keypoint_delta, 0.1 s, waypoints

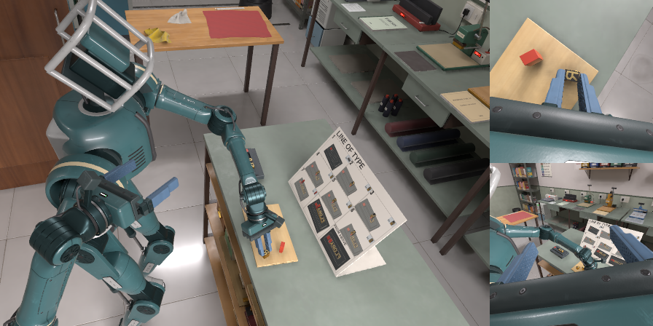R -138 559 508, 57 7 82, 81 -22 -55, 110. L 162 1046 656, 27 90 -36, -81 1 -59, 20. Base. Camera 1083, 7 71 71, 100 -9 0

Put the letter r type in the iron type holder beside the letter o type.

R500501500 L498466513517501513484501489 B500500500
